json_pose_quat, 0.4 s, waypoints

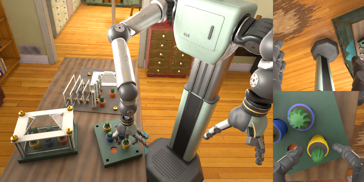R 533 -3 64, -1 0 -100, -77 64 1, 53, tips 0 -37 145, 23 99 132, 0 34 147, -23 97 134. L 448 384 377, -1 0 -100, 40 -92 0, 126, tips 0 76 145, 23 -74 147, 0 -74 147, -23 -74 147. Base. Camera 931 440 847, -56 -56 -61, -74 67 6
{"right": {"position": [0.533, -0.003, 0.064], "rotation": [0.002, 0.427, -0.904, -0.002], "gripper": 0.053, "thumb": [0.000, -0.037, 0.145], "index": [0.023, 0.099, 0.132], "middle": [0.000, 0.034, 0.147], "ring": [-0.023, 0.097, 0.134]}, "left": {"position": [0.448, 0.384, 0.377], "rotation": [0.001, -0.979, -0.206, 0.003], "gripper": 0.126, "thumb": [0.000, 0.076, 0.145], "index": [0.023, -0.074, 0.147], "middle": [0.000, -0.074, 0.147], "ring": [-0.023, -0.074, 0.147]}, "base": [0.000, 0.000, 0.000]}

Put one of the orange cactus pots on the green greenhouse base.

{"right": {"position": [0.518, -0.031, 0.110], "rotation": [0.002, 0.419, -0.908, -0.002], "gripper": 0.054, "thumb": [0.000, -0.038, 0.145], "index": [0.023, 0.103, 0.128], "middle": [0.000, 0.035, 0.147], "ring": [-0.023, 0.102, 0.130]}}
